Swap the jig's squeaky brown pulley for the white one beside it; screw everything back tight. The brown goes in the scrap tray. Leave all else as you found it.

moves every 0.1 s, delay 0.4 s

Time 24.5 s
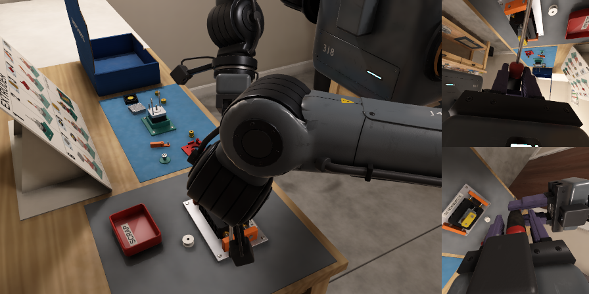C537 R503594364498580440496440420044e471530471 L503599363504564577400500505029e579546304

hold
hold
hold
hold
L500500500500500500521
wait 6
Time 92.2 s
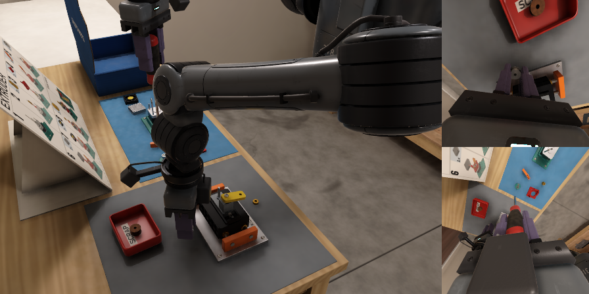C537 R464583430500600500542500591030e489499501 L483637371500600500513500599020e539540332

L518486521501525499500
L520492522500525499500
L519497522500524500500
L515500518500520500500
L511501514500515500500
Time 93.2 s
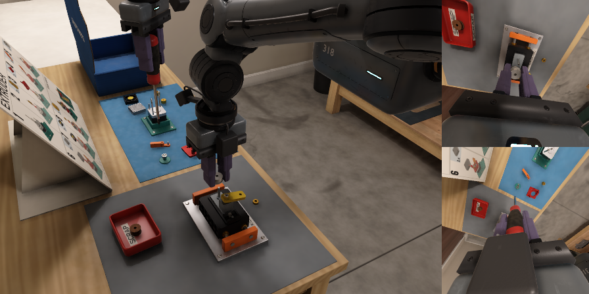C537 R464583430500600500542500591030e489499501 L497621386500600500585500552020e544524336

L499501500
L499503501
L499505502
L499505501
L500505500
L500505500
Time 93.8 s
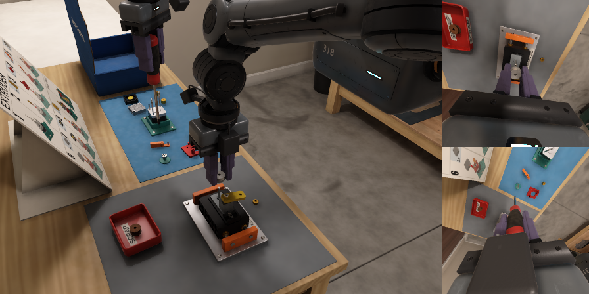C537 R464583430500600500542500591030e489499501 L498622388500600500588500548020e543524336

L500506501
L500506500
L500506500
L500505500
L500505500
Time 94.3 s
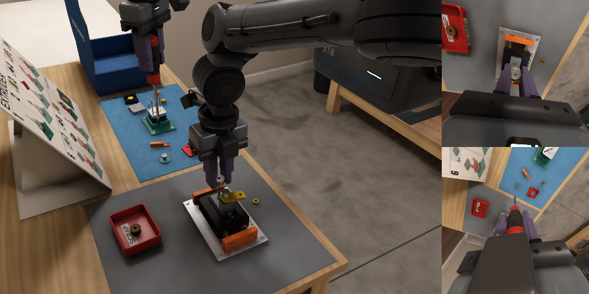C537 R464583430500600500542500591030e489499501 L497624388500600500588500548020e542525337

L500506500
L500506500e499500502
L500505500
L500505500
L500506500
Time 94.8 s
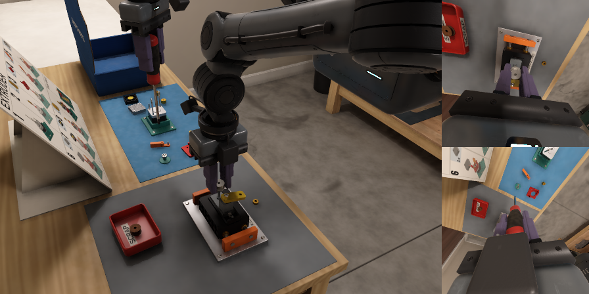C537 R464583430500600500542500591030e489499501 L497628388500600500588500548020e541527337

L500506500
L500505500
L500505500
L499505500
L500504501
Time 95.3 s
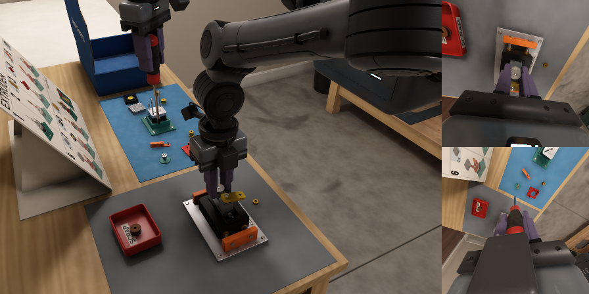C537 R464583430500600500542500591030e489499501 L497631388500600500588500548020e540528337

L500502501
hold
hold
L500500500500500500510
L500500500500500500507
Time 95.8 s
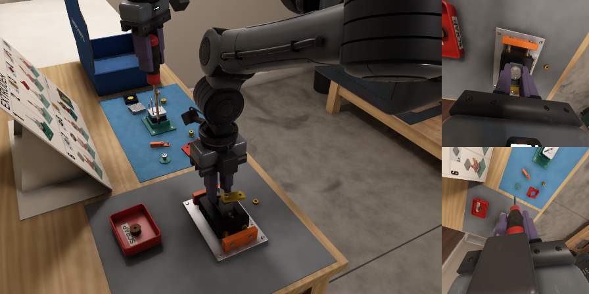C537 R464583430500600500542500591030e489499501 L497634389500600500588500548020e539530337

hold
hold
hold
hold
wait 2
L500489500
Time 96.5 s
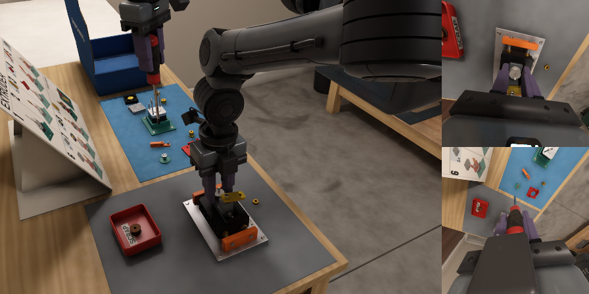C537 R464583430500600500542500591030e489499501 L497634389500600500588500548027e539530338

L502478501
L507474504
L515477507
L523485512
L529496515
L530510515
L527521514
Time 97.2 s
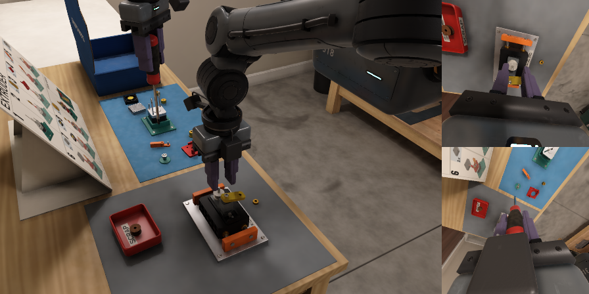C537 R463583430500600500542500591030e489499501 L500625390500600500588500548027e542526337

L521531511501501499500e489515504
L513535507
L506532503
L502526502
L501515500
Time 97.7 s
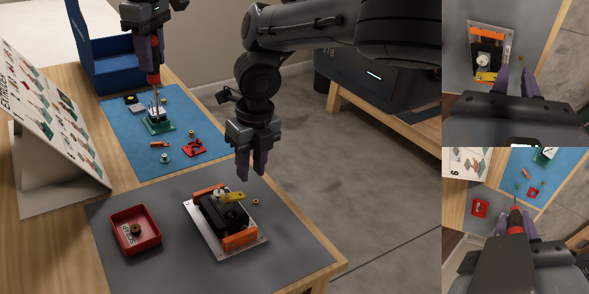C537 R464583430500600500542500591030e489499501 L514629397500600500588500547027e542526336

L500505500
hold
hold
L500504500
L500507500
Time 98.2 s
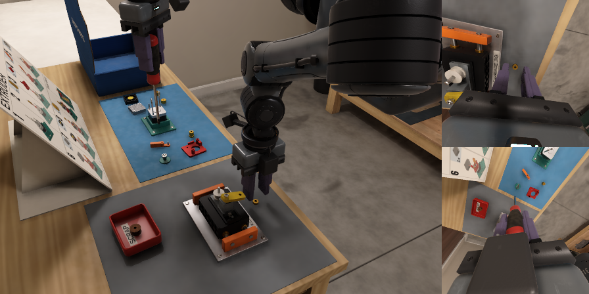C537 R464583430500600500542500591030e489499501 L517642399501600501588499547027e537535338

L500509500
L500510500
L500510500
L500507500
L500504500
hold
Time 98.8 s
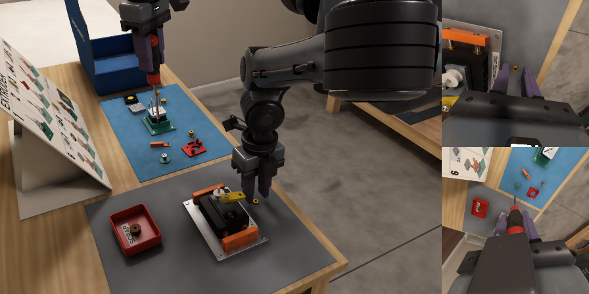C537 R464583430500600500542500591030e489499501 L517645399500600501588499547027e536537338

hold
L500500500499500500472
hold
hold
hold
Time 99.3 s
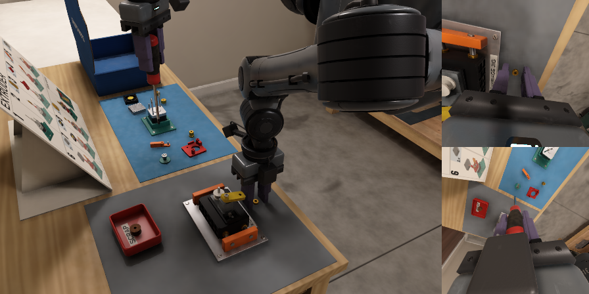C537 R464583430500600500542500591030e489499501 L517648399500600501588499547027e535539339

hold
hold
hold
hold
L500486500
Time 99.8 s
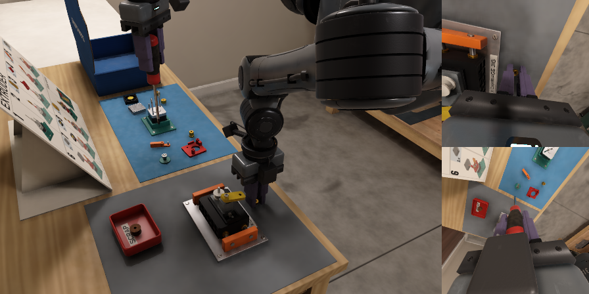C537 R464583430500600500542500591030e489499501 L517648399500600500588500547012e535539339

L500471499
L497461497
L493457496500500500500e516470495
L486459493e516472496
L478466488e514479496
L470478484
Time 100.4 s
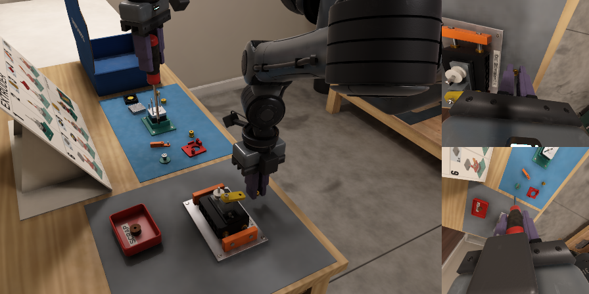C537 R464583430500600500542500591030e489499501 L517640398500600500588500547012e537535338

L466489482
L471499484
L479505488
L489505494
L496502498
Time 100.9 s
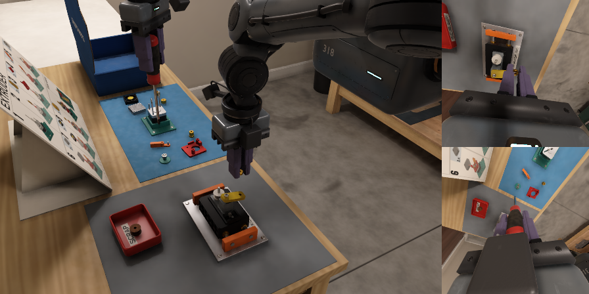C537 R464583430500600500542500591030e489499501 L505622392500600500588500547012e544523336

hold
hold
L500501500
L499502501
L499504501
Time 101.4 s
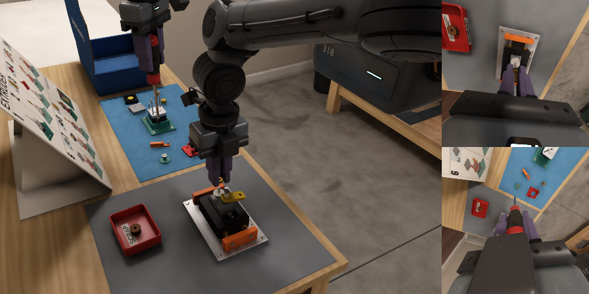C537 R464583430500600500542500591030e489499501 L498623388500600500588500547012e543524337

L499505501
L499505501
L500505501
L500506501
L500506501
L500505500
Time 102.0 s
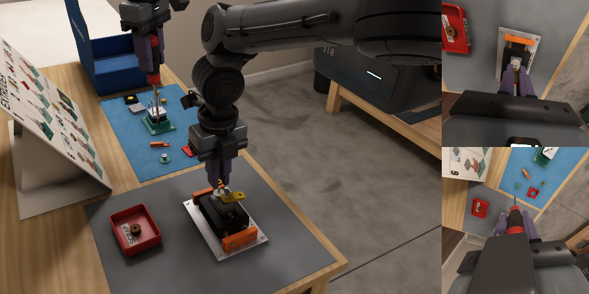C537 R464583430500600500542500591030e489499501 L497625388500600500588500547012e542525337

L500505500
L500506500
L500506500
L500505500
L500504500
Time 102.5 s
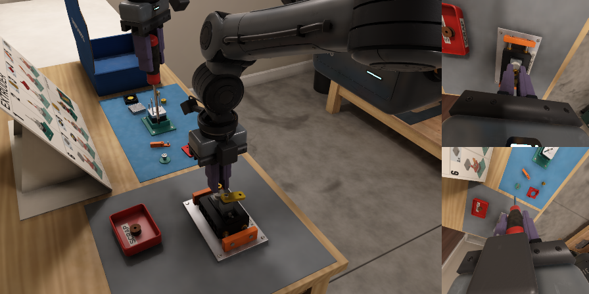C537 R464583430500600500542500591030e489499501 L497628389500600500588500547012e541527337

hold
hold
hold
L500500500500500500510
hold
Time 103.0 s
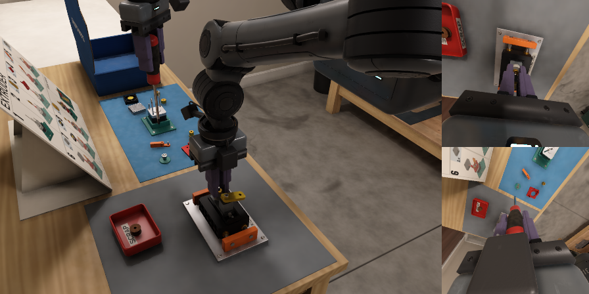C537 R464583430500600500542500591030e489499501 L497631389500600500588500547012e540529337

hold
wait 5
L500495500
L501489499500500500538
L503486497
L506487495
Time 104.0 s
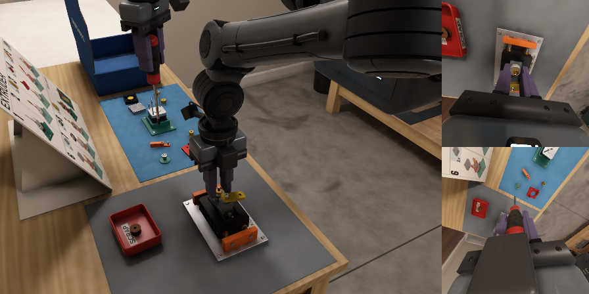C537 R464583430500600500542500591030e489499501 L497631389500600500588500547022e540529337

L509489493
L512491491
L512493491
L510496492e510494492
L506498495
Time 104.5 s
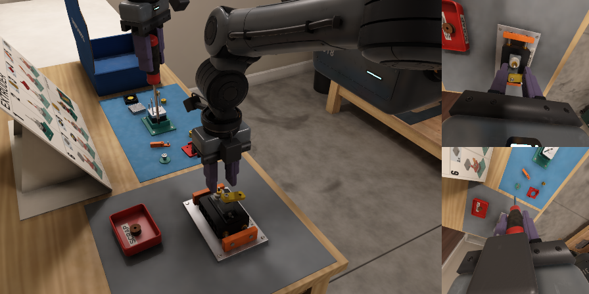C537 R463583430500600500542500591030e489499501 L499625387500600500588500547038e543526336

L503500498
hold
L500500500
hold
hold
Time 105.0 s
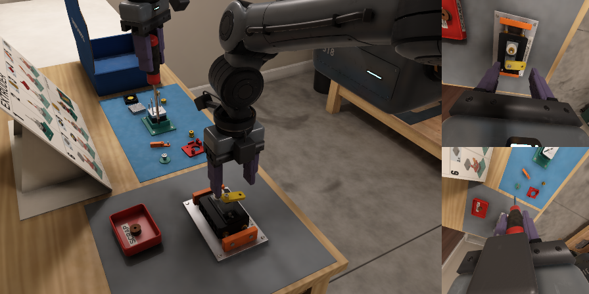C537 R464583430500600500542500591030e489499501 L504622383500600500588500547060e548523331

L500502500498501504500
L501505500496501509500
L501508501495501511500
L500509501494501511500
L499510500495500510500
L499510500496500507500
L499509499498500504500
